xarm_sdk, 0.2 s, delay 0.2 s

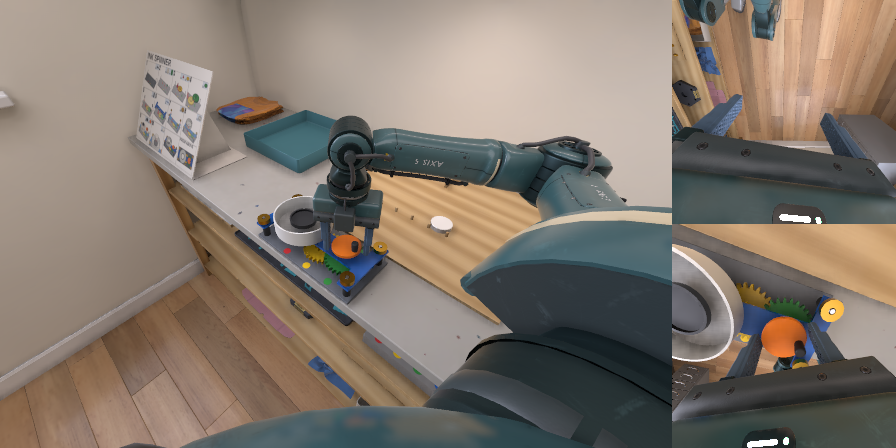R 386 -284 68, 1 -1 -100, -73 -68 0, 65. L 290 269 151, 0 0 -100, 0 100 0, 110. Base. Head -36 42. Camera 97 -49 455, 60 -44 -67, -59 -81 0
right.set_servo_cartesian([385.9, -284.5, 68.2, -180.0, -0.4, -47.0])
right.set_gripper_position(501)
left.set_servo_cartesian([289.6, 268.8, 150.5, -180.0, 0.0, -180.0])
left.set_gripper_position(850)
base.move(0.0, 0.0, 0.0)
head.move(-36.0, 41.8)

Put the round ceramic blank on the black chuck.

right.set_servo_cartesian([387.7, -288.5, 80.6, -180.0, -0.4, -47.4])
right.set_gripper_position(506)
left.set_servo_cartesian([289.5, 268.8, 150.2, -180.0, 0.0, -180.0])
base.move(0.1, 0.1, 0.0)
